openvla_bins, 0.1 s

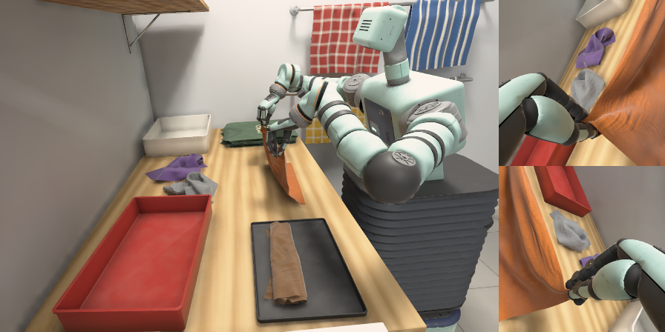R 57 -149 1058, -9 90 42, -80 19 -57, 0, tips 12 38 105, 19 43 106, 3 35 103. L 78 -39 822, -9 90 42, 90 25 -35, 0, tips 11 -33 105, 14 -43 105, 3 -40 106. Base. Camera 1258, -5 -90 -43

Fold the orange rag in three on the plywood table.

125 130 129 128 128 128 0 128 128 128 128 128 128 128 128 128 126 131 129 128 128 128 0 128 128 128 128 128 128 128 128 128 128 128 128
